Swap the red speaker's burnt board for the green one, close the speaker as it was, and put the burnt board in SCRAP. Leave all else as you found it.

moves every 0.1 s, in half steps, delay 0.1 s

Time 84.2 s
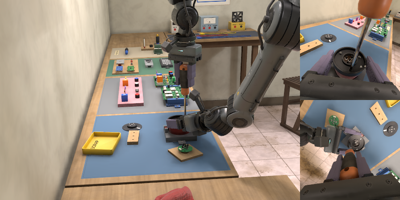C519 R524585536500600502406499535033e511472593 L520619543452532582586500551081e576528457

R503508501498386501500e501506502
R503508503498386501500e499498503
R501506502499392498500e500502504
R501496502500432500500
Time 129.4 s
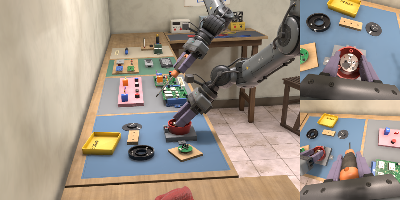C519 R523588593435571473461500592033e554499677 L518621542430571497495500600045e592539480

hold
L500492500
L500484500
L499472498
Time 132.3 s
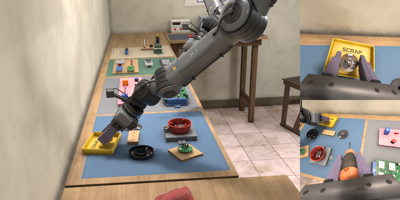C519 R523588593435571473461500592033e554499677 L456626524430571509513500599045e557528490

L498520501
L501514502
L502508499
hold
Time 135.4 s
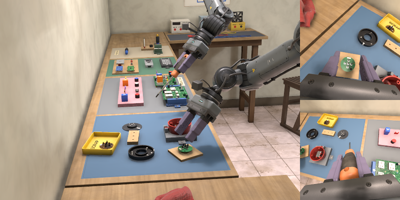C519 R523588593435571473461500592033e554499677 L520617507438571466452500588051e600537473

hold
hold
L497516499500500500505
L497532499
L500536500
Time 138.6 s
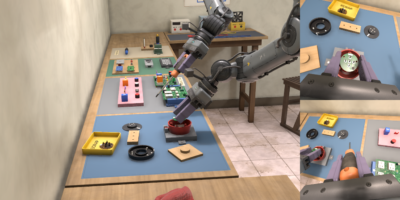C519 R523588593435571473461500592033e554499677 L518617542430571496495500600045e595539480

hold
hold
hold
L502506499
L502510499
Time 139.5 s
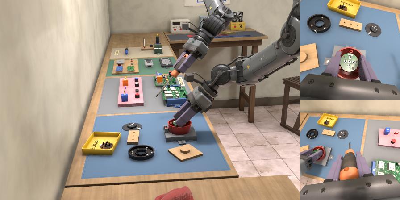C519 R523588593435571473461500592033e554499677 L518620542430571497495500600045e595539481

L500504500
hold
hold
L500500500498500501505
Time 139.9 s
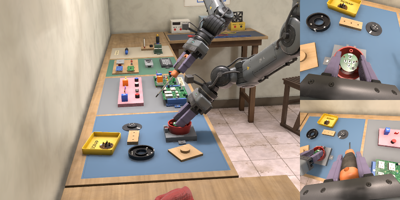C519 R523588593435571473461500592033e554499677 L518621542430571497495500600045e595539482

hold
hold
hold
hold
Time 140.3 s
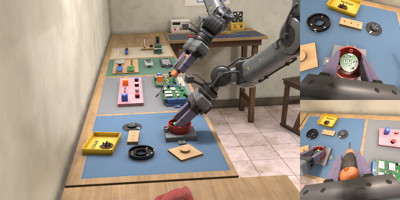C519 R523588593435571473461500592033e554499677 L518621542429571496495501600050e594539482

hold
L500496500
L500490500
L500482500
L500476500
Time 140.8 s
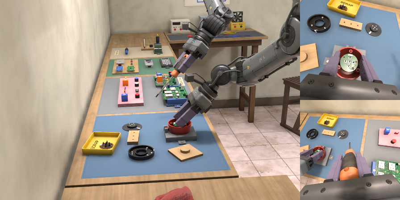C519 R523588593435571473461500592033e554499677 L518619542429571496495501600050e595539481

L500478500
hold
hold
hold
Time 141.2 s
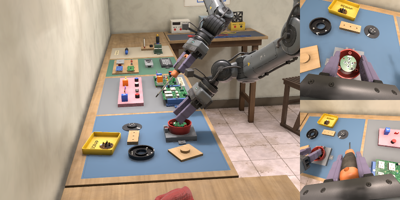C519 R523588593435571473461500592033e554499677 L518616542430571496495501600050e595539480

L497476497500500500540
L489452489501500502540
L465454464501500504540
L442470439500500504538
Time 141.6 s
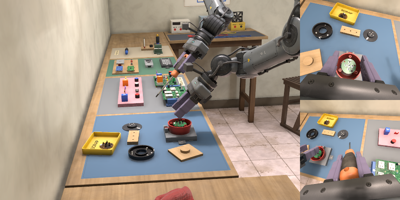C519 R523588593435571473461500592033e554499677 L515609539429570496495500600070e594537474

L425482424500500504500
L422492421500500506500
L420500417500500506500
L423504418500502506500
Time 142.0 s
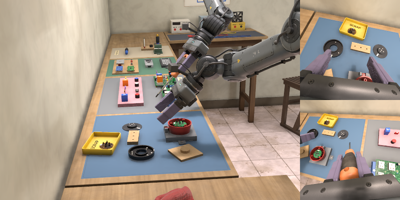C519 R523588593435571473461500592033e554499677 L496607519425566496495500600094e589533462

L430520426500502506500
L442540439500500504500
L467554466
L487552490
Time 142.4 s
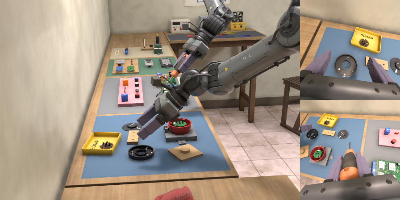C519 R522588593435571473461500592033e554499677 L486614508424564496495500600094e584532460

L503534501
L503512501
hold
hold
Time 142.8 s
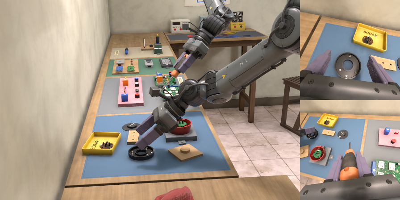C519 R523588593435571473461500592033e554499677 L486618508424564496495500600094e583533463

hold
hold
L498516501
L499532503
L500536504
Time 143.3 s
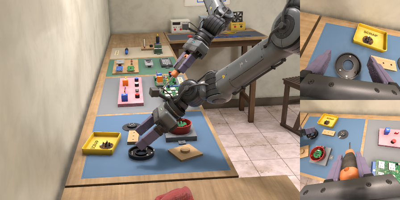C519 R522588593435571473461500592033e554499677 L486621508424564496495500600094e583533465

L501534502
L500528500
L500520500
L500512500
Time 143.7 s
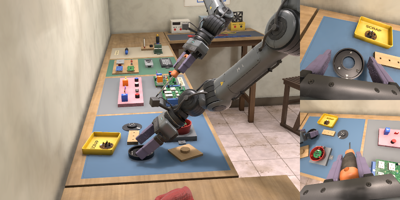C519 R523588593435571473461500592033e554499677 L486628508424564496495500600094e581535470

hold
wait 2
L500500500500500500486
hold
hold
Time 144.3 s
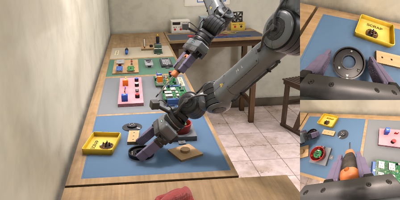C519 R523588593435571473461500592033e554499677 L486629508424564496495500600094e581535471

hold
hold
hold
L500494500
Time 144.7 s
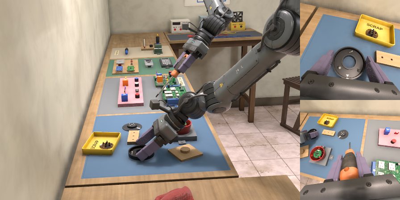C519 R523588593435571473461500592033e554499677 L486629508424564496495500600082e581535471

L500486500
L500470500
L499450498
L510436509
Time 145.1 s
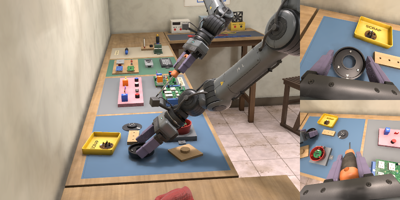C519 R523588593435571473461500592033e554499677 L486622509424565496495500600082e582533466

L528432528
L550448551
L565474567
L573492577501500502500
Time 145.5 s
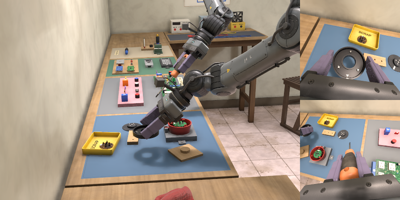C519 R522588593435571473461500592033e554499677 L493611516424565496495500600082e587533463

L576500578
L572500575
L571500571
L562502564
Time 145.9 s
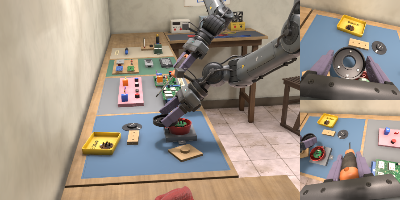C519 R523588593435571473461500592033e554499677 L509611533423564497495500600082e593537473

L548506550
L529506530
L511504511
hold
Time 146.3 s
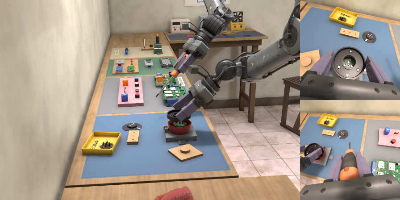C519 R523588593435571473461500592033e554499677 L518612542423564496495500600082e596539480

hold
L500500500
L500506500
L500516500
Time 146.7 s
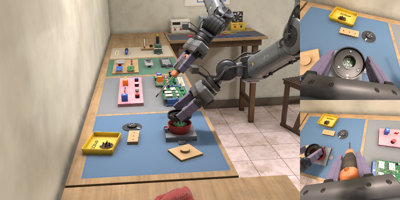C519 R523588593435571473461500592033e554499677 L518612542423564496495500600082e596539480

L500522500
L501518502
L500514500
L500512500
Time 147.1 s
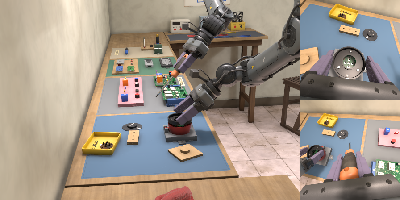C519 R523588593435571473461500592033e554499677 L518616542423564496495500600082e596539482

L500510500
hold
hold
hold
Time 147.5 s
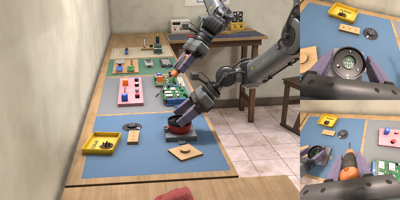C519 R522588593435571473461500592033e554499677 L518617542423564496495500600082e596539482

hold
L499500498
hold
L499498498
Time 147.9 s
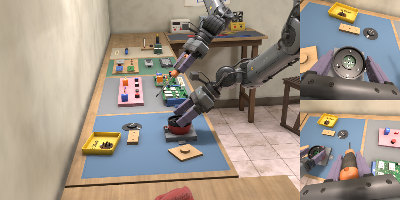C519 R523588593435571473461500592033e554499677 L518618542423564497495500600082e596539482

L500496500
L500498500500502500500
hold
hold
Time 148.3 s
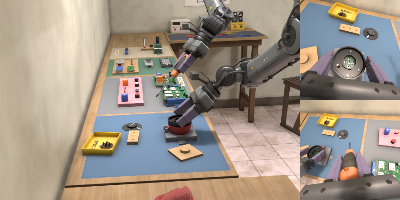C519 R523588593435571473461500592033e554499677 L518617542423564497496500600082e596539481

hold
L498498501497500499500
L499498503497500497500
L499498503495500498500
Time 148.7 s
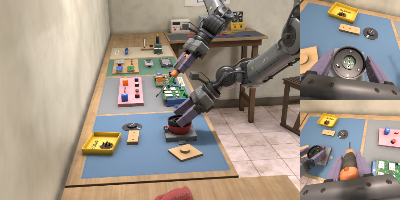C519 R523588593435571473461500592033e554499677 L518617542424565496496501600082e595539482

L501498502495500498500
hold
hold
R489496489502484499500e507488512
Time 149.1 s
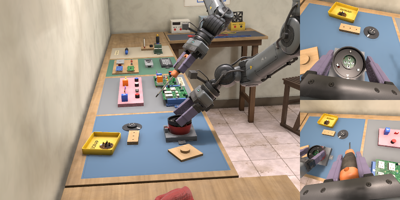C519 R523588593435571473461500592033e554499677 L518617542425566495496504600082e595539483

R480494476504468499500e502470521
R470492467506454498500
R467490459506444500500
R465490460508440499500
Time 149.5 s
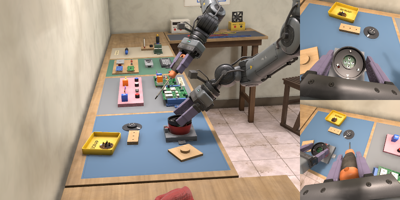C519 R518587587444572459438497579033e551491680 L518617542425566495496504600082e595539483

R468490461509440496500
R466490462509440496500
R466490464507440497500e440462472
R468490463507440497500
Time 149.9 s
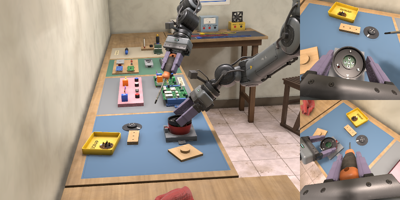C519 R511585579468576444410494544033e540483676 L518617542425566495496504600082e595539483

R466488464509440496500
R467490466509440496500
R467490466508442499500
R468490467508442499500
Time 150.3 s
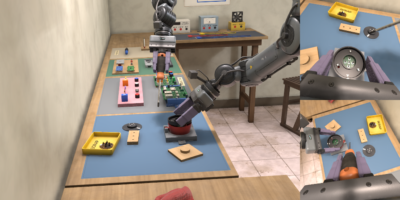C519 R504583571497580441400495499033e526477664 L518617542425566495496504600082e595539483

R468490467508440499500
R470492467507440497500
R479496463507444497500
R507508452506452500500
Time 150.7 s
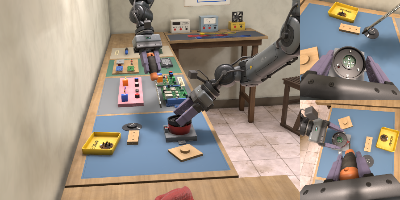C519 R497581562526584452413498451033e513472643 L518617542425566495496504600082e595539483

R536522445506464500500
R552526452504482499500 L502500499499500498500
R548524464
R536518477
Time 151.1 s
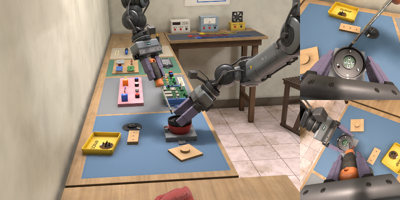C519 R506586552534585459423500437033e510475630 L518617542425566494496504600082e595539483

R524512484
R512504491
hold
hold
